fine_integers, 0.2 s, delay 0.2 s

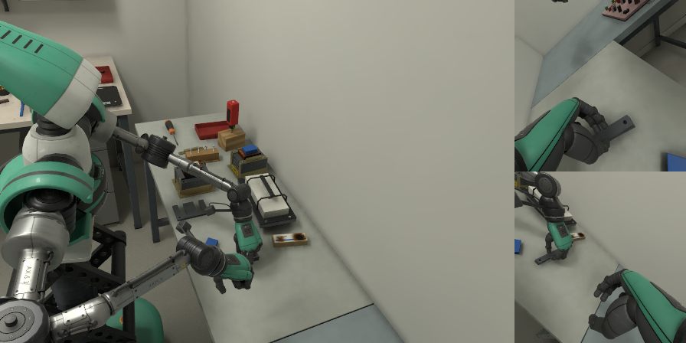R 410 -317 191, 0 0 -100, 95 30 0, 30, tips 15 25 124, 24 69 126, 6 70 125, -10 40 66, -22 40 59. L 500 -96 22, -2 10 -99, -17 98 10, 14, tips 15 -32 124, 24 -61 125, 6 -61 125, -10 -40 62, -21 -40 56. Base. Camera 244 -912 1005, 26 76 -59, 96 -26 8
41036,-31713,19121,-18552,-25291,-30,2976,1517,2457,12437,2397,6913,12563,633,6954,12530,-1012,4009,6585,-2177,3950,5897,49993,-9571,2169,2649,-31126,-1613,1363,1478,-3244,12381,2385,-6069,12526,581,-6146,12483,-972,-4008,6237,-2106,-3953,5642,0,0,0

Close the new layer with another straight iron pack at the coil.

41051,-31731,19105,-18550,-25289,-30,2985,1524,2505,12474,2395,6918,12561,628,6888,12525,-1015,4015,6584,-2156,3947,5908,49999,-9589,2124,2654,-31124,-1610,0,1872,-6311,11042,2106,-4540,11903,529,-4689,11780,-969,-4006,5886,-2091,-3981,5341,-6,-17,-4
